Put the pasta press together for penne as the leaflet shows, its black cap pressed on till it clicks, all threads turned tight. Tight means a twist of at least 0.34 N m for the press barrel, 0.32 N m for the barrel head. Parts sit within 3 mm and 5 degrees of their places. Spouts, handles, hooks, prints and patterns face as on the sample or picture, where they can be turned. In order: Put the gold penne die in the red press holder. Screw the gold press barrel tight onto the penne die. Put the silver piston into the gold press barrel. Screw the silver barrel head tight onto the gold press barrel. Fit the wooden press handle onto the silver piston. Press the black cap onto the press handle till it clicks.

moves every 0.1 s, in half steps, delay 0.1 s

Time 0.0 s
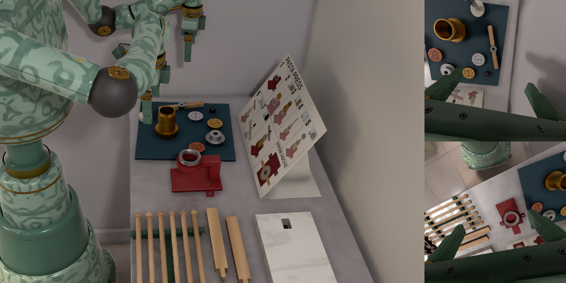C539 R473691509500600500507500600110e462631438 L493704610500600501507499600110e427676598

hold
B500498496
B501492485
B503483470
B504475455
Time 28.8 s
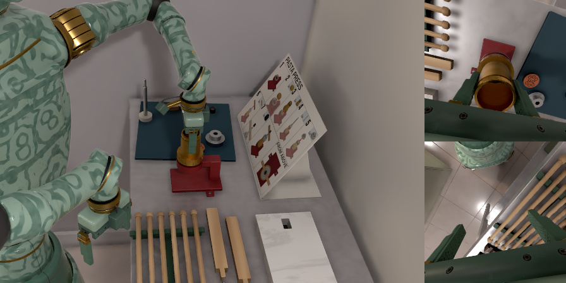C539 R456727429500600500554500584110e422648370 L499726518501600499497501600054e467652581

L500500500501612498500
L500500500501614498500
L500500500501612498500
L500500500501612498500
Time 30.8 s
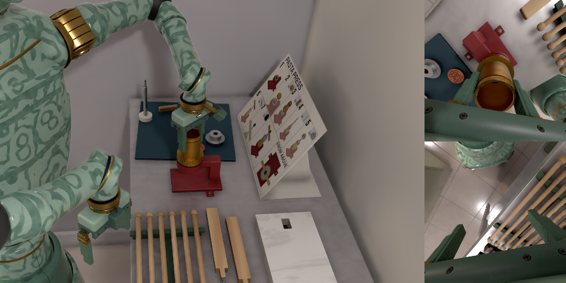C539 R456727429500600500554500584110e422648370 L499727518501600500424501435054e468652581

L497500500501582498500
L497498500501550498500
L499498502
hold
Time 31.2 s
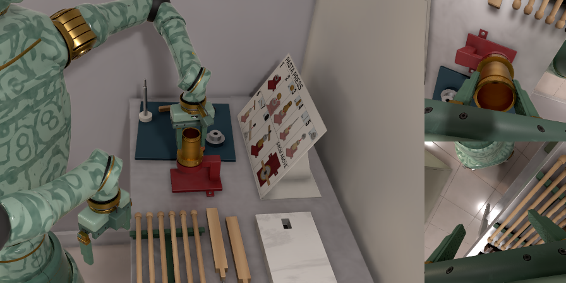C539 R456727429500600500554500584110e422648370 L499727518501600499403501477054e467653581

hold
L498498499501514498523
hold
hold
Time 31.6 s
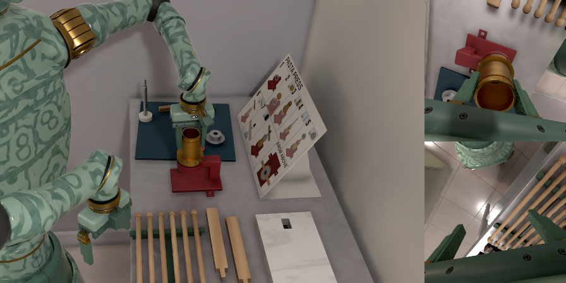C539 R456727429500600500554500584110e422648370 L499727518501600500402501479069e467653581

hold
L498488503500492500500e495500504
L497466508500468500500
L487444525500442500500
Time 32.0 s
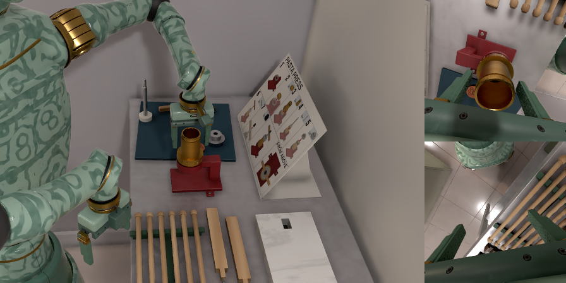C539 R456727429500600500554500584110e422648370 L498725518501600500403501478077e467653582

L469428552500420500500
L454432580500404500500
L443448602500398500500
L438468611500398503500e362548523
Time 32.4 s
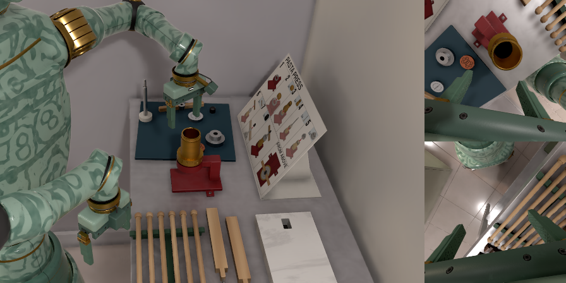C539 R456727429500600500554500584110e422648370 L492711530502600499432501427077e451664588

L436482614500398503500e358538510
L435494616500398503460e358520500
L434500617503398502460e365518488
L434506617503398502469e372514478
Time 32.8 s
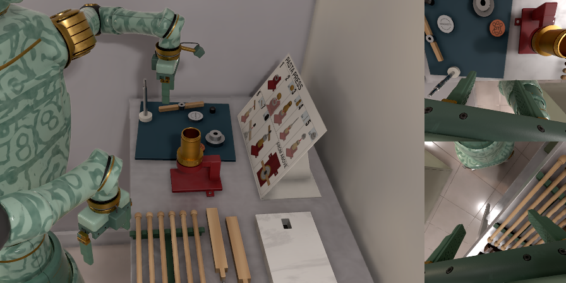C539 R456727429500600500554500584110e422648370 L479708554502600499497499400050e421672591

L435514616500398503500e384506472
L435518611500398503500e402504468
L440520605502398501500e426520463
L452522586502408501500e449522468
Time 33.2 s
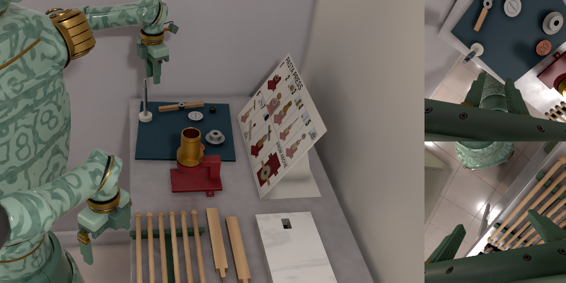C539 R456727429500600500554500584110e422648370 L466711578501600500564499423034e397675585

L465522561502430501500e468516476
L480518535502456501500
L491510516500480500500
L498502503500494500500
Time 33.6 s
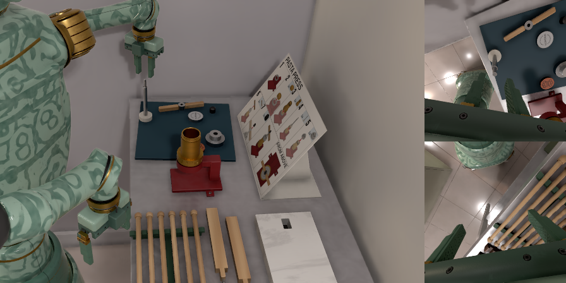C539 R456727429500600500554500584110e422648370 L460715589501600500591499458034e390678580

hold
hold
L500512500
L500528500
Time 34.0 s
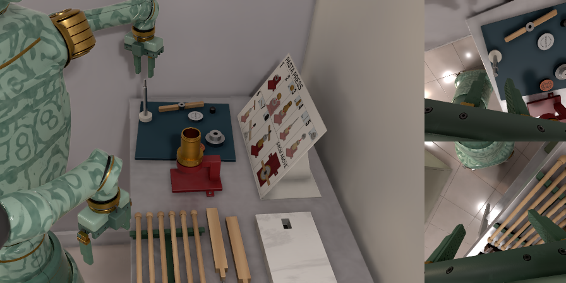C539 R456727429500600500554500584110e422648370 L460715589501600501591499458034e389678580

L500548500
L500560500
L500562500e508562462
L499556502502500501500e510560460
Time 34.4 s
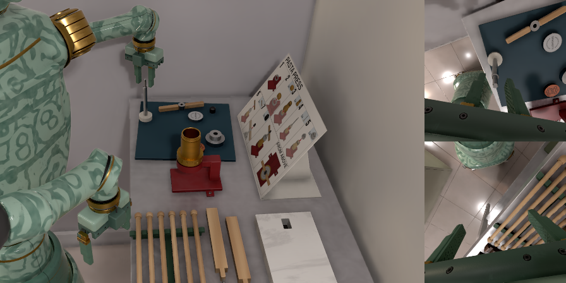C539 R456727429500600500554500584110e422648370 L460725589501600500591499458034e390686575

L498546499e508546466
L498536499
L500524500
L500516500
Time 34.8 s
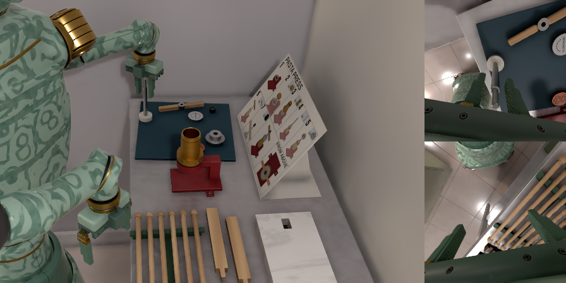C539 R456727429500600500554500584110e422648370 L460734589500600501591500458034e392696568

hold
hold
hold
L499498502500500500466
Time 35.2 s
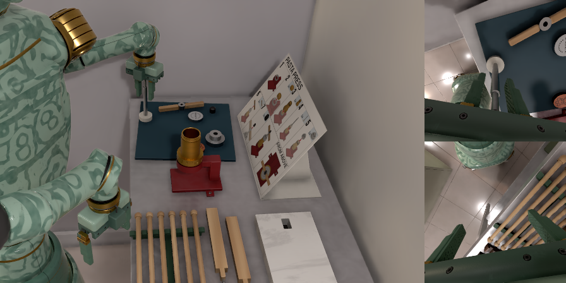C539 R456727429500600500554500584110e422648370 L460736589500600501591500459034e392698567

hold
L500500500
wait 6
L500502500
hold
hold
L500480500501496498500
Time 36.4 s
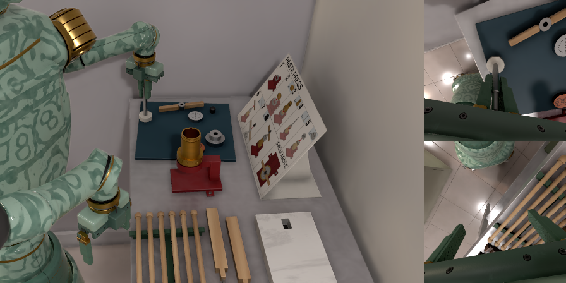C539 R456727429500600500554500584110e422648370 L460736590500600501591500459012e392698567

L502454497501494498500
L514424478500490500500e496432556
L527408453500488500500e509412572
L539408430500488500500e529402576
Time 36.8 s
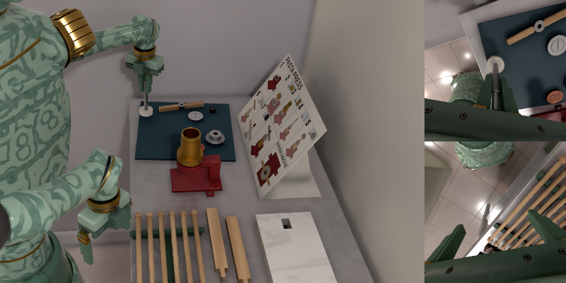C539 R456727429500600500554500584110e422648370 L461727588501600502593500462012e391690573

L546418414499488502500e553422566
L551426406497486500500e576442556
L554432403498486499500e594452547
L556436400498486499500e609456541
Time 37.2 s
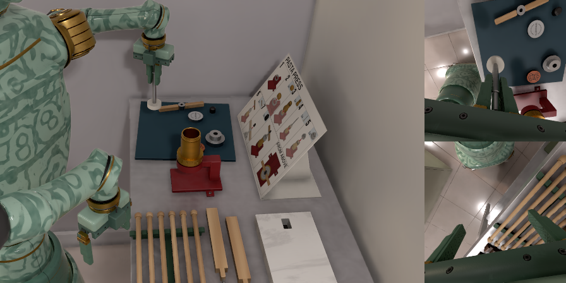C539 R456727429500600500554500584110e422648370 L470710571501600502596500471012e401674587

L556438397500486500500e629458530
L557442398500488500500e643458515
L560446395498488499500e645458502
L561450393498486499500e651458484
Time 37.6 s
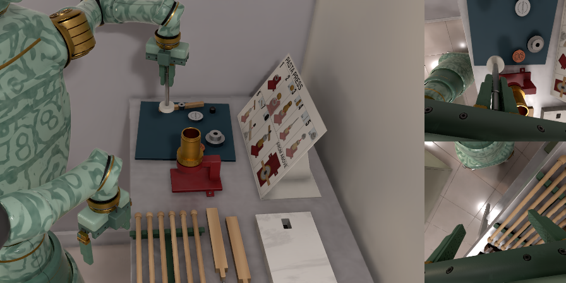C539 R456727429500600500554500584110e422648370 L481698550501600502598500480012e427664593

L558456394498486499500e645456468
L557466398498486499500e630456459
L553476407498488499500e608452455
L539496434498490499500e570462465
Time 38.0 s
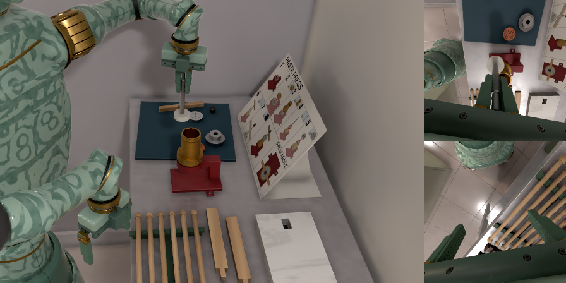C539 R456727429500600500554500584110e422648370 L493690528500600501599500489012e456655587

L524510458498492499500e538478476
L511510481
hold
L500500500
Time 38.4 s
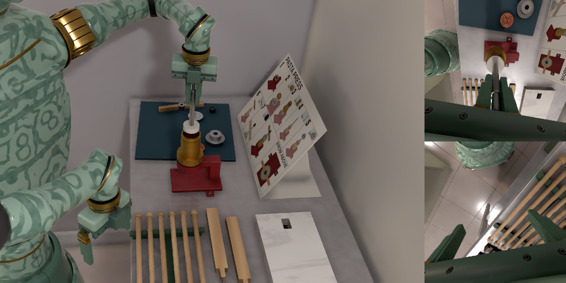C539 R456727429500600500554500584110e422648370 L499690518500600501600500495012e467649582

hold
hold
L497504500
L497514500
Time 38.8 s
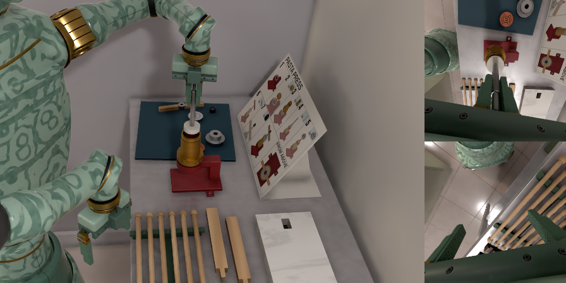C539 R456727429500600500554500584110e422648370 L499691518501600501600499495012e467649582

L497528500
L498538499
L499550502
L499556502
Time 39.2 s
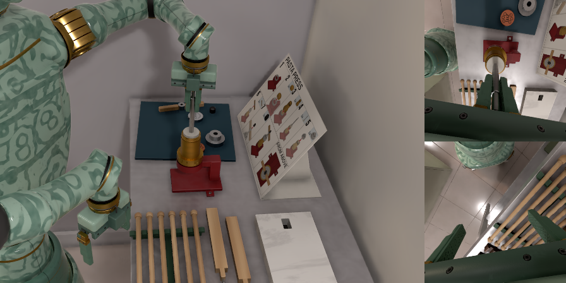C539 R456727429500600500554500584110e422648370 L498697518501600500600499495012e466650582

L499554502
L497548500501500498500
L499538502
L499528502
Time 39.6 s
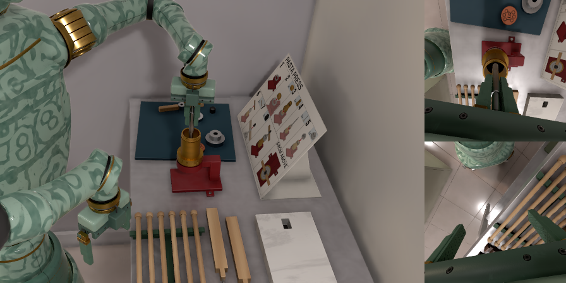C539 R456727429500600500554500584110e422648370 L498708518501600500600499495012e465652583

L499520502
L500514500
hold
hold
